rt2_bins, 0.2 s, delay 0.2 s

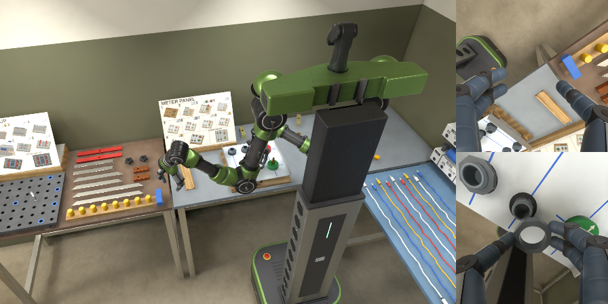R 303 171 129, 0 -2 -100, 67 -74 1, 41, tips 0 -29 144, 12 29 146, -12 29 146. L 151 636 261, 0 0 -100, 67 74 0, 64, tips 0 41 145, 12 -40 146, -12 -40 146. Base. Camera -931 596 1423, 72 -15 -68, -22 -98 -2

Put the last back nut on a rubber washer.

0 128 128 128 129 128 128 204 128 127 128 128 129 128 128 128 128 128 128 128 128 128 128 126 128 128 128 128 128 128 128 128 128 128 128 128
